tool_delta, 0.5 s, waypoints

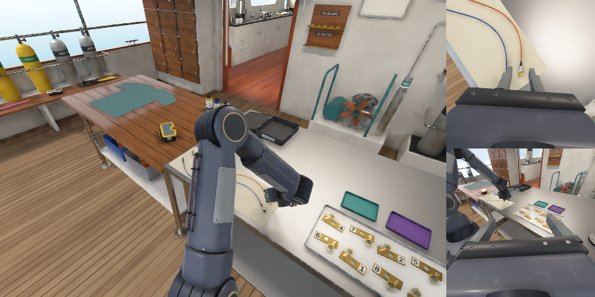R 399 416 -91, -8 19 98, 100 -2 9, 110. L 191 642 519, -12 82 56, 98 0 20, 35. Base. Head 56 38. Camera 699, 0 62 79, 100 0 0

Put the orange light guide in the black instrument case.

R500500500 L490502542501500499500
